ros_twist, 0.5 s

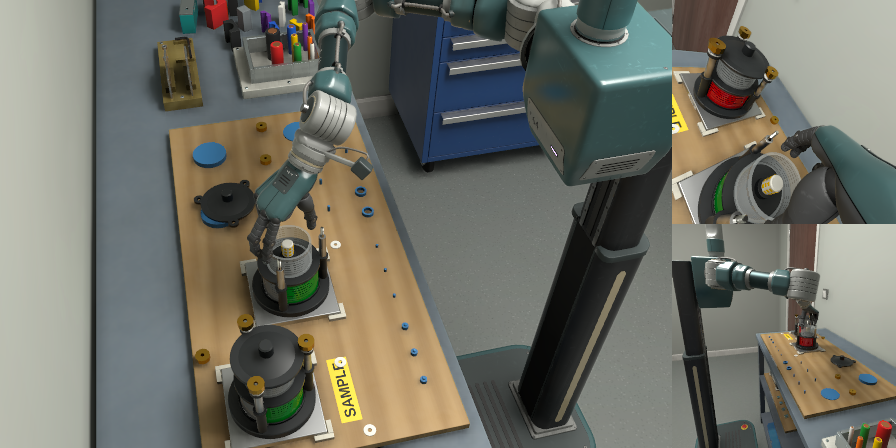R 522 -20 160, 1 -1 -100, 87 49 0, 90, tips 15 -6 124, 24 99 126, 6 99 125, -10 40 63, -22 40 57. Base. Camera 627 813 1088, -15 -67 -73, -97 22 0

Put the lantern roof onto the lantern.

twist: {linear: {x: 0.000, y: 0.001, z: 0.060}, angular: {x: 0.00, y: 0.00, z: 0.00}}
gripper: {position: 0.090}
thumb: {thumb_x: 0.000, thumb_y: 0.000, thumb_z: 0.000}
index: {index_x: 0.000, index_y: 0.000, index_z: 0.000}
middle: {middle_x: 0.000, middle_y: 0.000, middle_z: 0.000}
ring: {ring_x: 0.000, ring_y: 0.000, ring_z: 0.005}
little: {little_x: 0.001, little_y: -0.002, little_z: 0.003}
cmd_vel: {linear: {x: 0.000, y: 0.000}, angular: {z: 0.000}}
